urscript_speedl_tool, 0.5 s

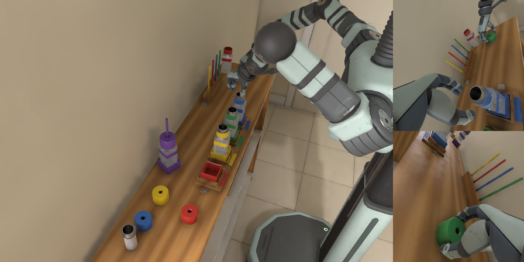R 260 851 1327, -1 100 0, -88 -1 -48, 50, tips 13 6 105, 20 68 105, 5 69 106, -8 34 56. L 163 697 968, 1 100 2, 49 2 -87, 42, tips 13 -12 105, 20 -66 106, 6 -66 105, -9 -35 49. Base. Camera 875, 1 68 73, 100 -2 0

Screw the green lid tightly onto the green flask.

speedl(in_tool([0.000, 0.000, 0.000, 0.00, 0.00, 0.00]), a=5) # right
rq_move(155) # right
set_thumb([0.002, 0.021, -0.003]) # right
set_index([0.000, -0.013, -0.002]) # right
set_middle([0.000, -0.012, -0.004]) # right
set_ring([0.000, 0.000, -0.007]) # right
speedl(in_tool([-0.220, 0.097, -0.029, 0.01, 0.00, -0.54]), a=5) # left
rq_move(45) # left
set_thumb([0.000, 0.017, 0.000]) # left
set_index([0.000, -0.017, 0.000]) # left
set_middle([0.000, -0.017, 0.000]) # left
set_ring([0.001, 0.001, 0.007]) # left
set_base([0.000, 0.000, 0.000])
